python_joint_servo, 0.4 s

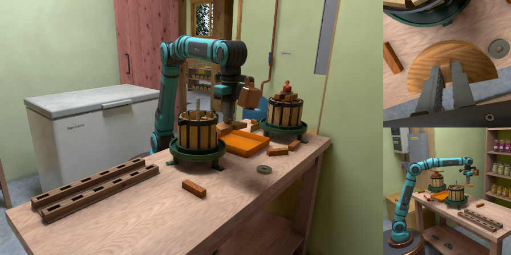R joints -28 16 76 0 88 -12, 730 353 223, 0 0 -100, -64 77 0, 13. Base. Camera 1661 273 500, -95 -5 -32, -6 100 0
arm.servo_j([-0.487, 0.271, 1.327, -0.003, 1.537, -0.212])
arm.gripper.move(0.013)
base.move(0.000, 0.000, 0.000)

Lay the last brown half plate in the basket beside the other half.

arm.servo_j([-0.460, 0.142, 1.334, -0.004, 1.659, -0.309])
arm.gripper.move(0.000)
